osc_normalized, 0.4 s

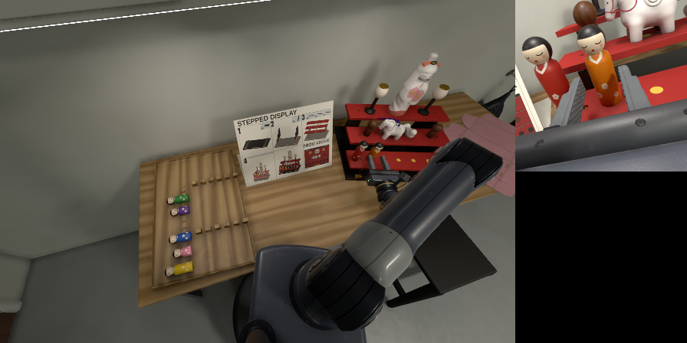R 578 -278 124, 100 7 1, 7 -100 0, 42. Base. Head 6 57. Camera 11 160 825, 54 6 -84, 10 -99 0

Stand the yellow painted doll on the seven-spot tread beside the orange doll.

[-0.496, 0.151, 0.030, -0.109, 0.215, 0.083, 0.23, 0.000, 0.000, 0.000, 0.000, 0.000]
